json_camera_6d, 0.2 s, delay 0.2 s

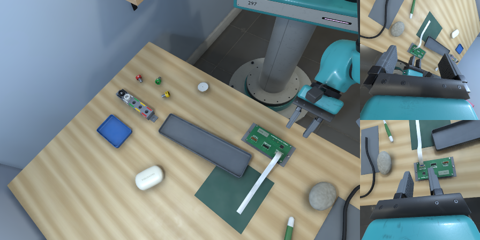R 313 20 582, -39 84 38, -77 -52 37, 34. L 347 25 353, -31 67 68, -94 -31 -13, 94. Camera 1394, -16 -40 -90
{"right": {"position": [0.313, 0.020, 0.582], "rotation": [-0.508, 0.149, -0.848, -0.769, -0.521, 0.369], "gripper": 0.034}, "left": {"position": [0.347, 0.025, 0.353], "rotation": [-0.127, 0.678, -0.724, -0.942, -0.311, -0.126], "gripper": 0.094}}

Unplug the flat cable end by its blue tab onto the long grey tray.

{"right": {"position": [0.291, 0.067, 0.604], "rotation": [-0.548, 0.224, -0.806, -0.762, -0.532, 0.371], "gripper": 0.034}, "left": {"position": [0.347, 0.025, 0.353], "rotation": [-0.127, 0.678, -0.724, -0.942, -0.311, -0.126], "gripper": 0.094}}
